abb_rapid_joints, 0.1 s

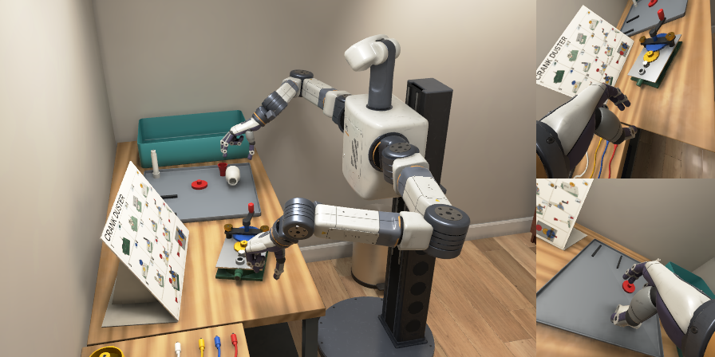R joints 98 79 -91 141 52 -69 81, 465 -249 152, 22 16 -96, 97 -14 19, 73, tips 15 3 124, 24 92 126, 6 90 125, -10 40 66, -22 39 60. L joints 82 85 -74 99 113 -67 -39, 489 411 132, 0 0 -100, -64 77 -1, 40, tips 15 -20 124, 23 -75 125, 6 -75 125, -10 -41 65, -22 -39 59. Torso joints 607. Base. Camera 677 1453 926, -16 -88 -45, -98 20 -2
T_ROB_R: MoveAbsJ [97.7,78.6,-91.0,141.1,51.9,-69.4,80.9], vmax, fine, tool0;
T_ROB_R: g_MoveTo 73.0;
T_ROB_R: Set_thumb [14.6,2.7,124.2];
T_ROB_R: Set_index [23.8,91.5,125.7];
T_ROB_R: Set_middle [6.2,89.9,125.1];
T_ROB_R: Set_ring [-9.9,40.1,66.2];
T_ROB_R: Set_little [-21.6,39.1,59.8];
T_ROB_L: MoveAbsJ [81.7,84.7,-74.5,99.3,113.1,-67.3,-39.1], vmax, fine, tool0;
T_ROB_L: g_MoveTo 40.0;
T_ROB_L: Set_thumb [14.8,-19.6,124.2];
T_ROB_L: Set_index [23.4,-74.6,125.1];
T_ROB_L: Set_middle [6.2,-74.6,125.4];
T_ROB_L: Set_ring [-10.2,-40.7,65.5];
T_ROB_L: Set_little [-21.5,-38.7,59.4];
Set_torso [607.0];
Set_base [0.0,0.0,0.0];

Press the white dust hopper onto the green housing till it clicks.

T_ROB_R: MoveAbsJ [93.3,90.7,-92.5,139.7,49.9,-56.1,72.3], vmax, fine, tool0;
T_ROB_R: Set_thumb [14.5,3.0,124.2];
T_ROB_R: Set_index [23.9,90.7,125.8];
T_ROB_R: Set_middle [6.3,89.9,125.1];
T_ROB_R: Set_ring [-9.9,40.3,65.6];
T_ROB_R: Set_little [-21.2,39.2,59.5];
T_ROB_L: MoveAbsJ [81.7,84.7,-74.5,99.3,113.0,-67.3,-39.1], vmax, fine, tool0;
T_ROB_L: g_MoveTo 40.2;
T_ROB_L: Set_thumb [14.9,-19.4,124.2];
T_ROB_L: Set_index [23.4,-74.7,125.1];
T_ROB_L: Set_middle [6.1,-74.7,125.4];
T_ROB_L: Set_ring [-10.3,-40.7,65.3];
T_ROB_L: Set_little [-21.4,-38.9,58.6];
